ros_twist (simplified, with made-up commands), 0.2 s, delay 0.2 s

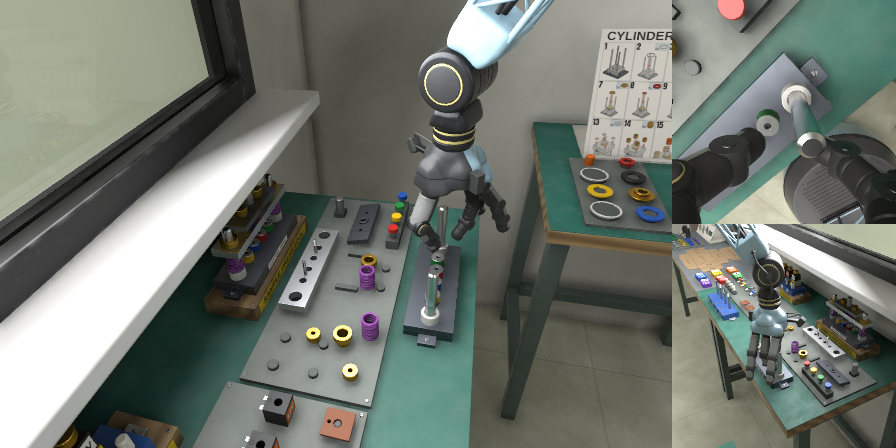R 721 -99 77, -2 -3 -100, -61 -79 3, 28, tips 0 -27 176, 30 99 175, 0 24 178, -30 99 175. Camera 611 511 561, 37 -71 -60, -90 -42 -7

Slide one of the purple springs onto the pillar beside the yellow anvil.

twist: {linear: {x: 0.040, y: 0.231, z: 0.012}, angular: {x: 0.02, y: 0.02, z: 0.50}}
gripper: {position: 0.034}
thumb: {thumb_x: 0.000, thumb_y: 0.000, thumb_z: 0.000}
index: {index_x: 0.000, index_y: 0.015, index_z: -0.014}
middle: {middle_x: 0.000, middle_y: 0.000, middle_z: 0.000}
ring: {ring_x: 0.000, ring_y: 0.038, ring_z: -0.029}
